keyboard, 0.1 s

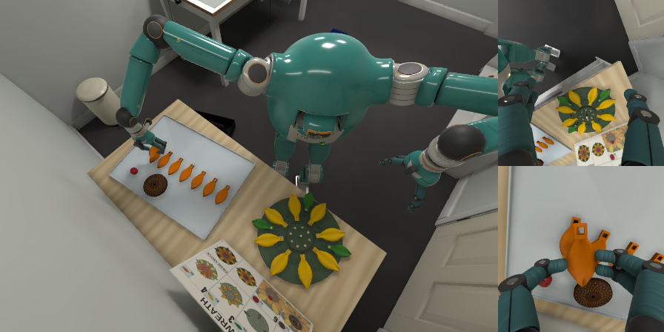R -460 866 495, -1 100 0, 99 1 -13, 36, tips 0 -27 130, 12 26 131, -12 27 131. L 409 652 241, 1 100 0, 24 0 -97, 126, tips 0 75 145, 12 -74 147, -12 -74 147. Base. Camera 1711, -4 90 43, 100 5 0

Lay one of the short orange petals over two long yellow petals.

R> d26 s15 q10 x15
